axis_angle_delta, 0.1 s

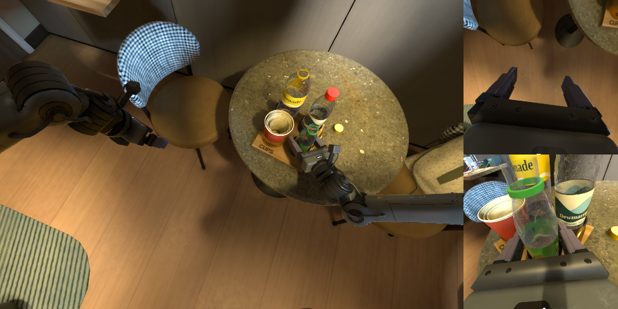R 488 -308 872, 94 10 -31, 11 -99 0, 69. L 524 175 1001, 22 -21 -95, -70 -72 0, 91. Base. Camera 215 -9 1542, 36 -6 -93, -17 -99 0

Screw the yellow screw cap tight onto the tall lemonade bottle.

right position: -0.4 0.0 0.1
left position: 0.0 0.0 0.0
base: 0.0 0.0 0.0
